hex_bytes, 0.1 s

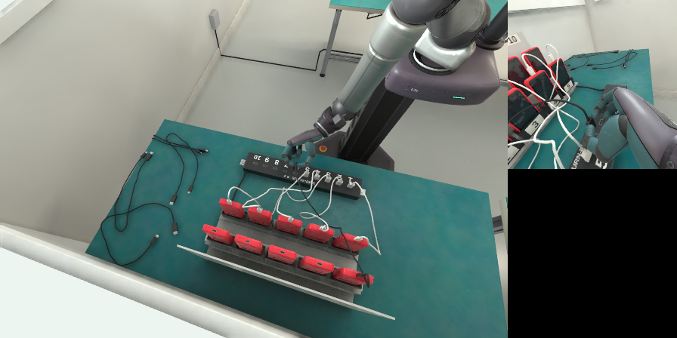R 96 680 347, -19 65 -74, -98 -3 22, 5, tips 18 32 107, 18 58 109, 7 45 62, -10 43 55, -22 43 50. Base. Camera 754, -5 89 45, 100 6 0

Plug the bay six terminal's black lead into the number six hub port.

800800800800800800FFF8008008008008008008008008008008008007FA7F380E800800800
